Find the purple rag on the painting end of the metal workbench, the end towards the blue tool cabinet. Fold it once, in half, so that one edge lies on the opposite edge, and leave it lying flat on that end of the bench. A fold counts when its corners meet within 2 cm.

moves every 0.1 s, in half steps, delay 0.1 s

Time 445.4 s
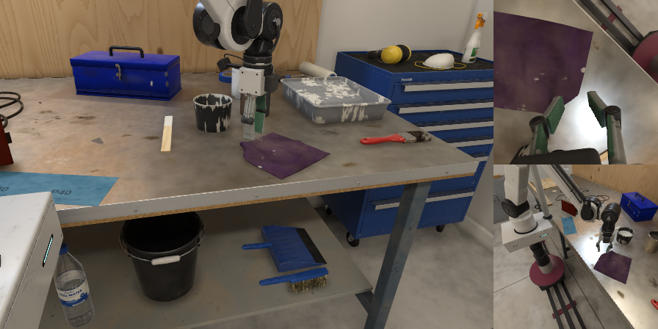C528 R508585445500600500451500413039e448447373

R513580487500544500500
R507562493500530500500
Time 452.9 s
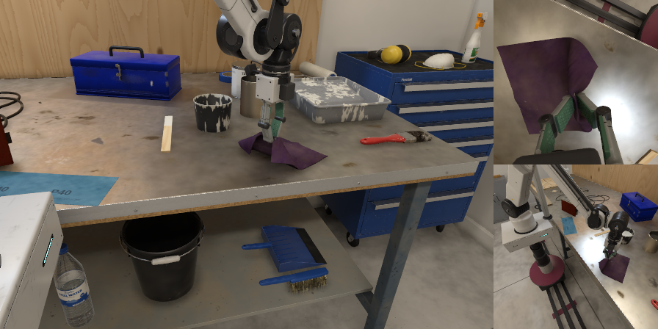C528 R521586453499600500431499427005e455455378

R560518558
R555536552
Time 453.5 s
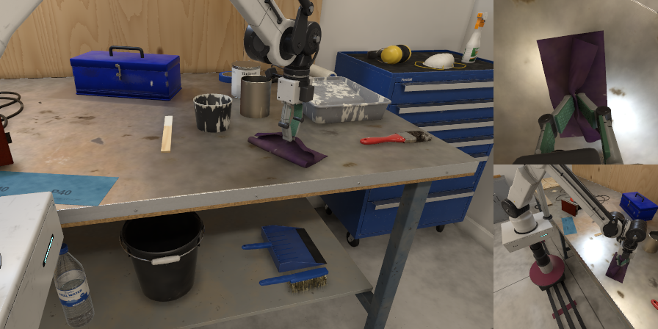C528 R533594465500600500431500427005e463468387

hold
hold
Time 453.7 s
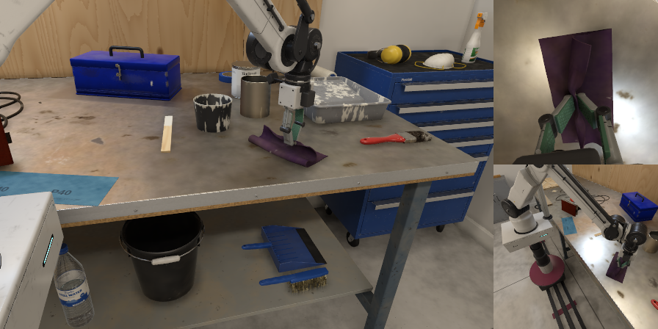C528 R533597466500600500431500427005e464469387

hold
R500500500
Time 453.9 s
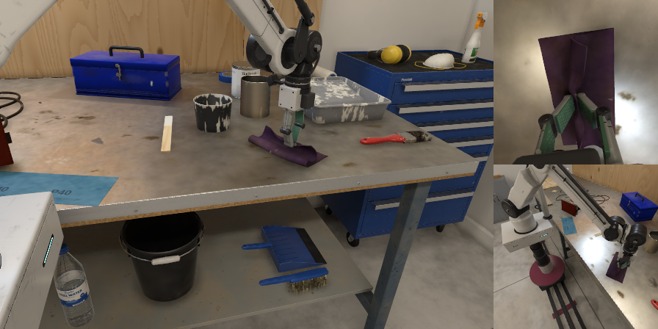C528 R533597466500600500431500427005e464469387

hold
R500498500500500500540
R500496500500500500540
R500484500500500500540
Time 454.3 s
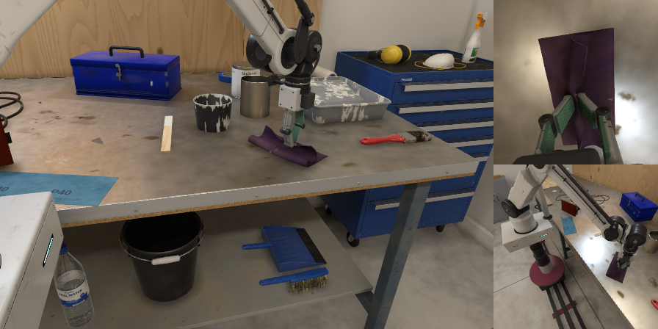C528 R533597466500600500431500427010e464469387

R497462501500500500540
R492434502500500500540
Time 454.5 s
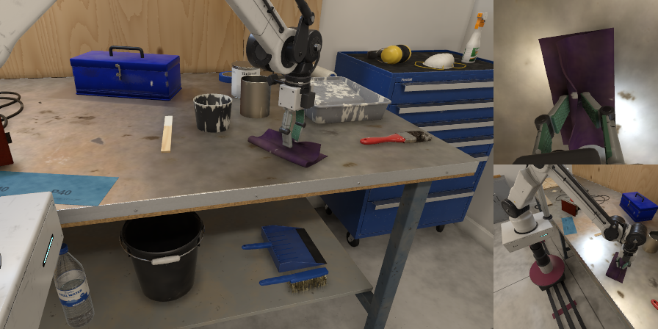C528 R533595466500600500431500427032e463468387

R484408507500500500540
R473394509500500500531
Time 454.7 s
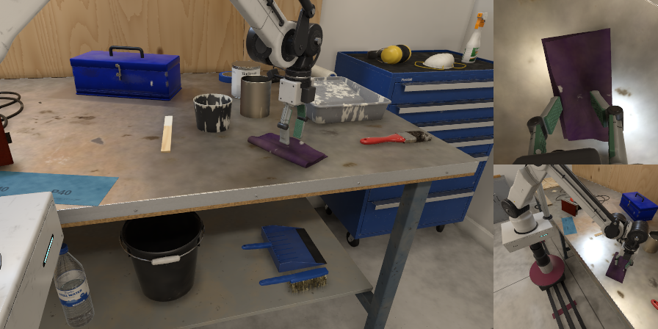C528 R533590466500600500431500428061e461464385

R460388515
R450396516
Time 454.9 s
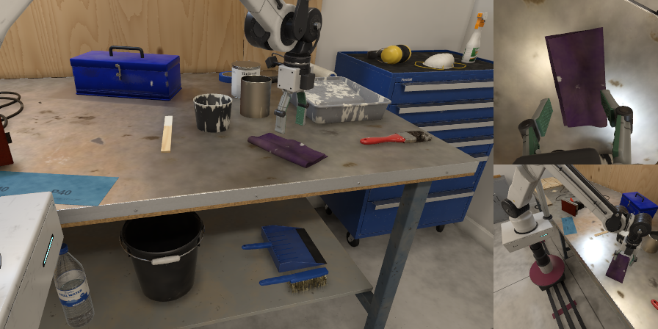C528 R531580467500600500431500428084e457459382

R446412519
R456438515
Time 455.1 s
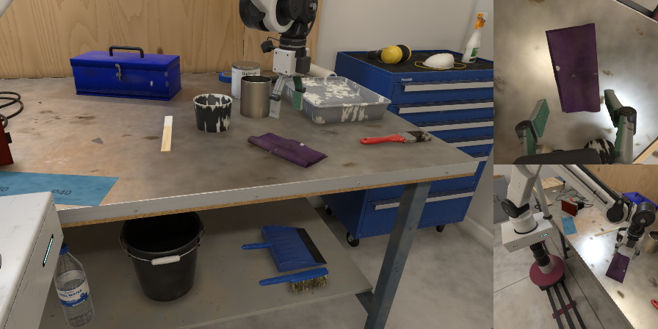C528 R526572468500600500431500428084e453455380

R473466509
R488486504
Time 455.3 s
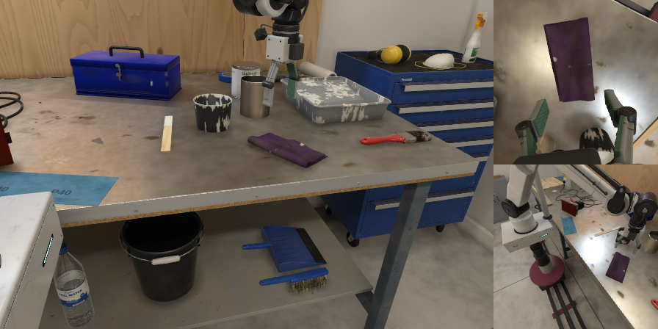C528 R522567469500600500431500427084e451453379

hold
hold
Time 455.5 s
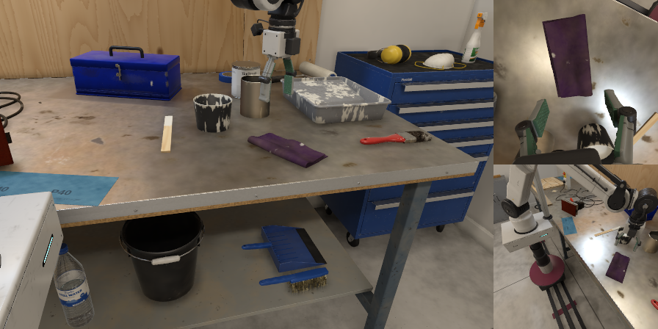C528 R522566470500600500431500428084e451453379

hold
hold
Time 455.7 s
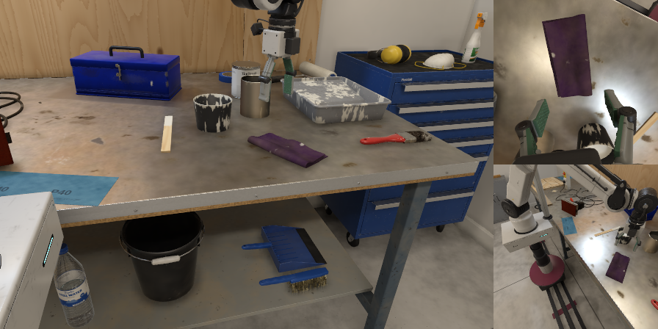C528 R522566470500600500431500427084e451453379

hold
hold
